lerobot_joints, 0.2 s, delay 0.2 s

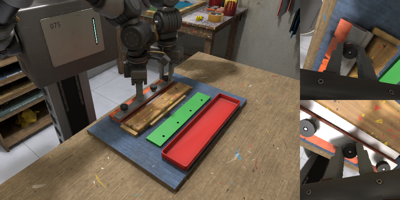R joints 130 -12 -117 105 -46 29 -24, 403 59 62, 0 0 -100, 80 -61 0, 23. L joints 127 31 -116 138 -63 17 126, 381 208 62, 0 0 -100, 93 38 0, 25. Torso joints 557. Camera 904 -340 507, -60 54 -59, 67 74 -2
{"right_j1.pos": 129.8, "right_j2.pos": -11.8, "right_j3.pos": -117.0, "right_j4.pos": 105.0, "right_j5.pos": -45.7, "right_j6.pos": 29.1, "right_j7.pos": -23.7, "right_grip.pos": 21, "left_j1.pos": 126.8, "left_j2.pos": 30.7, "left_j3.pos": -115.9, "left_j4.pos": 137.7, "left_j5.pos": -63.2, "left_j6.pos": 16.8, "left_j7.pos": 126.0, "left_grip.pos": 22, "t1.pos": 557.5}

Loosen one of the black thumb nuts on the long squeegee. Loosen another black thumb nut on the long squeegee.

{"right_j1.pos": 131.1, "right_j2.pos": -12.5, "right_j3.pos": -118.6, "right_j4.pos": 105.1, "right_j5.pos": -43.1, "right_j6.pos": 29.6, "right_j7.pos": -43.5, "right_grip.pos": 35, "left_j1.pos": 126.7, "left_j2.pos": 30.6, "left_j3.pos": -115.7, "left_j4.pos": 137.6, "left_j5.pos": -63.3, "left_j6.pos": 16.8, "left_j7.pos": 146.7, "left_grip.pos": 33, "t1.pos": 557.5}
